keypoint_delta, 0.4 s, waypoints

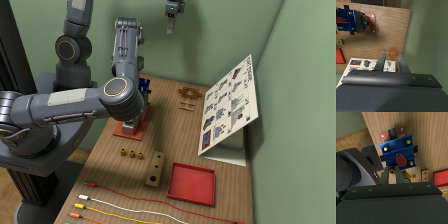R -96 603 807, 0 100 0, 93 0 -37, 17. L 60 465 1022, 0 100 0, 19 0 98, 36. Base. Camera 1623, 7 68 73, 99 -10 0

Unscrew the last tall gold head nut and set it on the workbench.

R500496500488501509514501492 L500500500500500500500500500 B500500500
